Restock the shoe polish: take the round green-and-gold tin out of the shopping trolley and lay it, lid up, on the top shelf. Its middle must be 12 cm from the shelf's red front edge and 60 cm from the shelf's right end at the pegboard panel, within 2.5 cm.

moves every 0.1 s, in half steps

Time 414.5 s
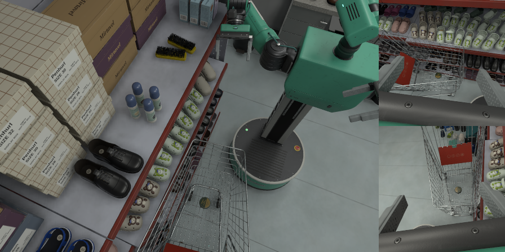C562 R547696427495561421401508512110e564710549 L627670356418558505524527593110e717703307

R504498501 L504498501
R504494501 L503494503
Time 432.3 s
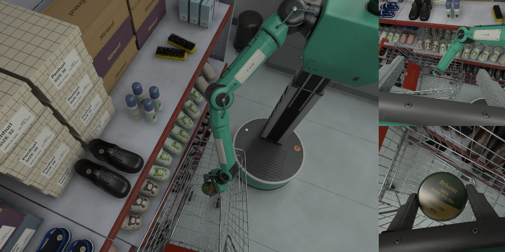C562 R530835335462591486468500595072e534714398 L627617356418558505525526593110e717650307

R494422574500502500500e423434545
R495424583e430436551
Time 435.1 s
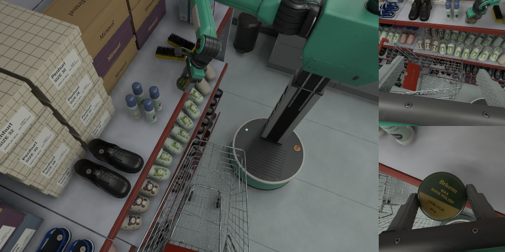C562 R497720417460592494485500599072e518670512 L627617356419558505525527593110e717651307

R428514579
R433524576e549512557
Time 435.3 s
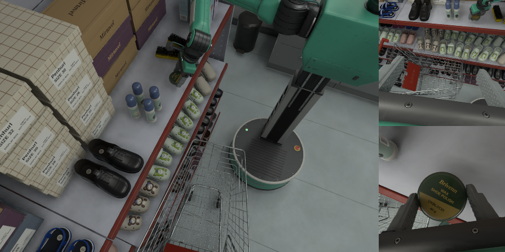C562 R489722426460592494485500599072e524671520 L627617356419558505525527593110e717651307

R441530567e541512546
R451532555e530506531
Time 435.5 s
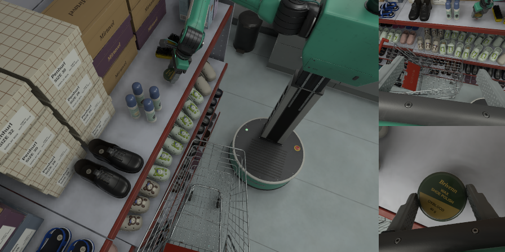C562 R483726432460591494485500599072e528673525 L627617356419558505525527593110e717651307

R470532536e516502514
R485528521
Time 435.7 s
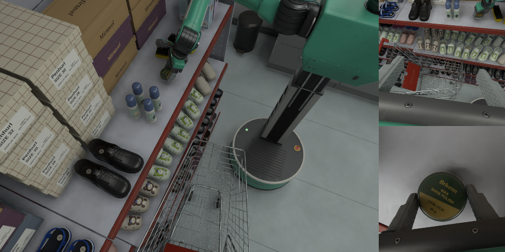C562 R480729436460591494485500599072e531673527 L627617356419558505525527593110e717651307

R496514509
hold
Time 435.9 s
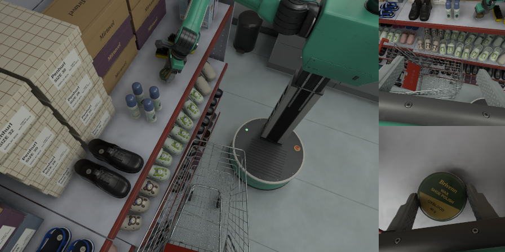C562 R479731436460591494485500599072e531673528 L627617356419558505525526593110e717651307

R504498501
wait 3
R506496501
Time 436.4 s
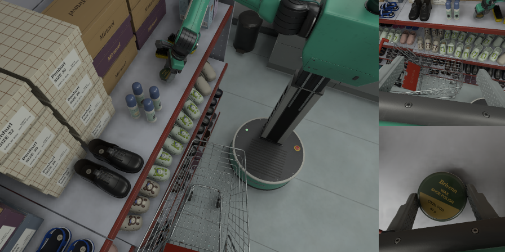C562 R479731436460591494485500599072e531673528 L627617356419558505525527593110e717651307

hold
hold
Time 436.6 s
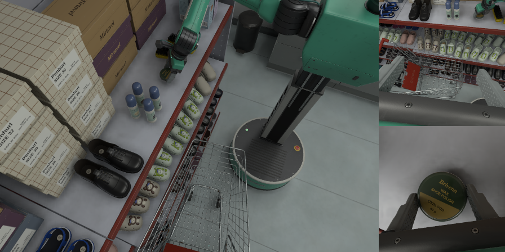C562 R480731436460591494485500599072e531673528 L627617356419558505525526593110e717651307

R504496501
hold
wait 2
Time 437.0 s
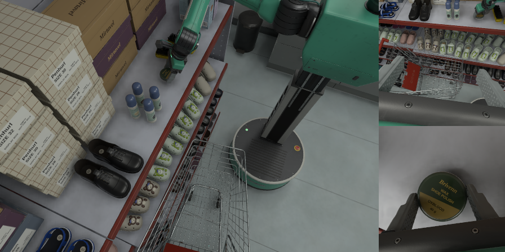C562 R480731436460591494485500599072e531673528 L627617356419558505525526593110e717651307

R504502501
R504506501
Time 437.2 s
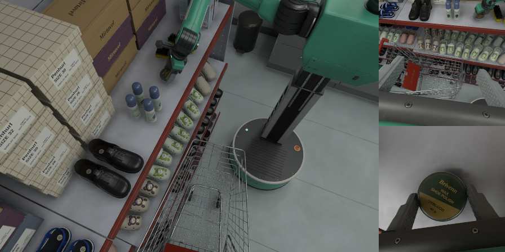C562 R480731436460591494485500599072e531673528 L627617356419558505525526593110e717651307

R504508501
R503508503
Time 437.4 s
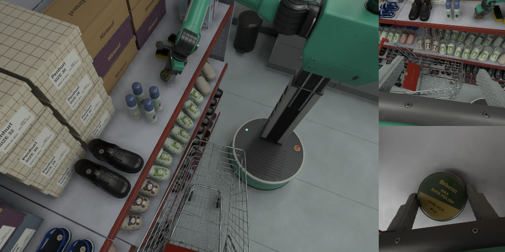C562 R480733436460591494485500599072e531673528 L627617356419558505525526593110e717651307

R502508502
R502508502
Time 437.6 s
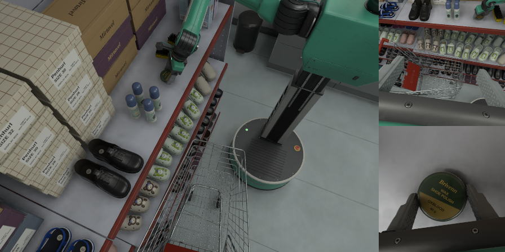C562 R479734436460591494485500599072e531673528 L627617356419558505525526593110e717651307

R504510501
R504496501
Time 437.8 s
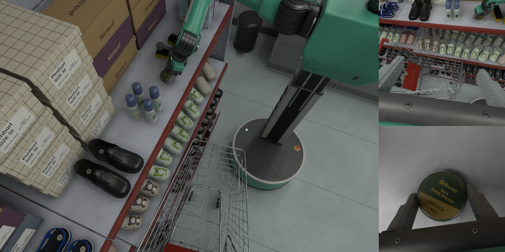C562 R480734436459591494485500599072e531673528 L628617356418558505525527593110e717651307

R504496501
hold
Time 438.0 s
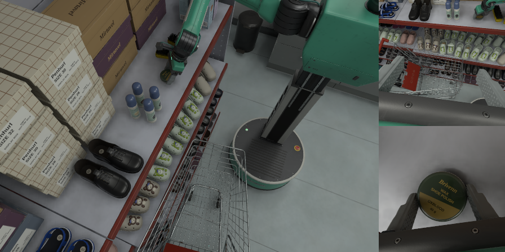C562 R479734436460591494485500599072e531673527 L627617356419558505525526593110e717651307

hold
hold
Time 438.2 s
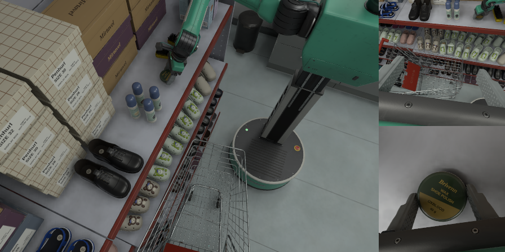C562 R479734436460591494485500599072e531673527 L627617356419558505525526593110e717651307

hold
R503496503500500500518
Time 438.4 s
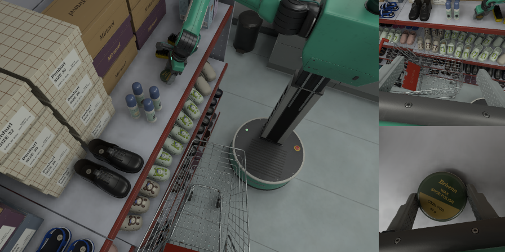C562 R480734436460591494485500599075e531673527 L627617356419558505525527593110e717651307

hold
hold
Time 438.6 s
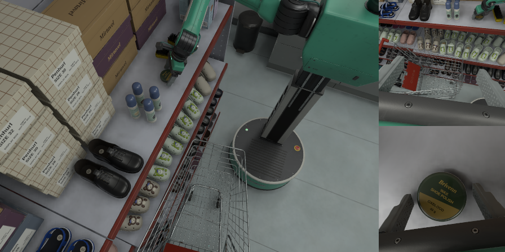C562 R480733436460591494485500599090e531672528 L627617356419558505525527593110e717651307

hold
R508490502
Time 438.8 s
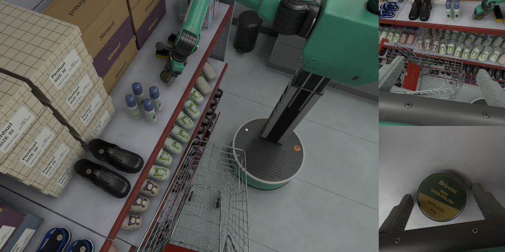C562 R479734436460591494485500599090e531672528 L627617356419558505525526593110e717651307

R514472501
R521452498
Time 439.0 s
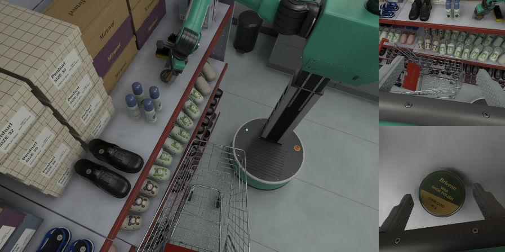C562 R481730436460591494485500599090e531672528 L627617356419558505525526593110e717651307

R526436493e498504498
R526428485e490504490
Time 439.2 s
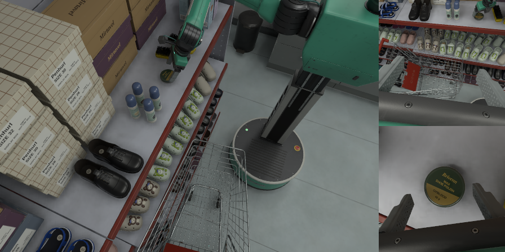C562 R483723435460591494485500599090e532673528 L627617356419558505525527593110e717651307

R521428476e481502484
R516436473e473500472
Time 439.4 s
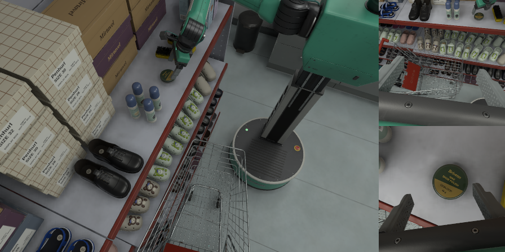C562 R485715432460591494485500599090e530673527 L627617356419558505525527593110e717651307

R511448476
R508464483
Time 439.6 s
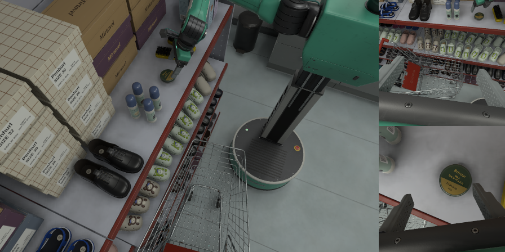C562 R486711430460591494485500599090e528673524 L627617356419558505525526593110e717651307

R506480493
hold
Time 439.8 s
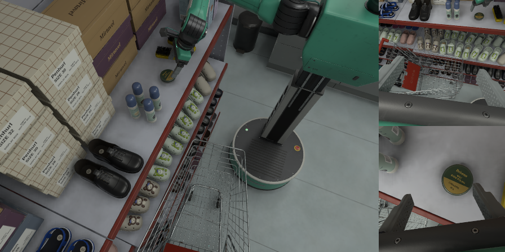C562 R486710429460591494485500599090e527673523 L627617356419558505525526593110e717651307

hold
hold
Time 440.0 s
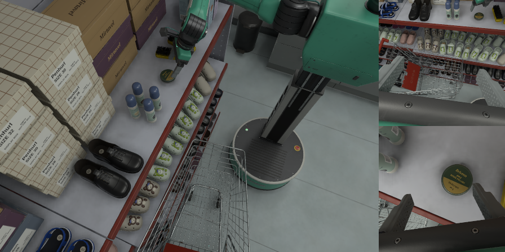C562 R486709429460591494485500599090e527673523 L627617356419558505525527593110e717651307

R504498501
hold
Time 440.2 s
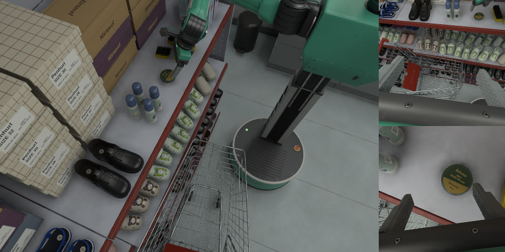C562 R486709429460591494485500599090e527673523 L627617356419558505525527593110e717651307

hold
hold
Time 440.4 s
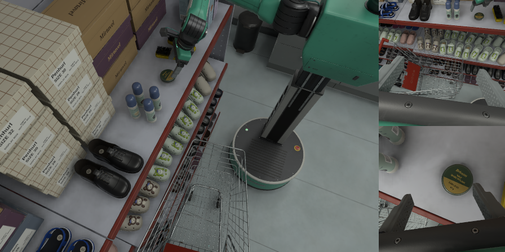C562 R486709429460591494485500599090e526673523 L627617356419558505525526593110e717651307

hold
hold
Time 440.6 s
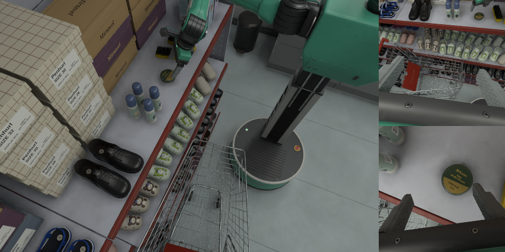C562 R486709429460591494485500599090e526673523 L627617356419558505525526593110e717651307

hold
hold
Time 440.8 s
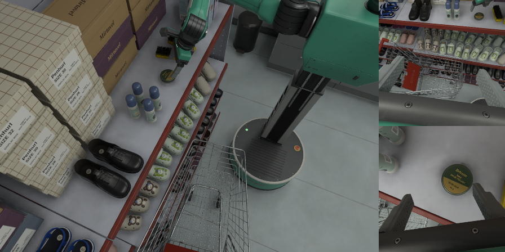C562 R486709429460591494485500599090e527673523 L627617356419558505525527593110e717651307

hold
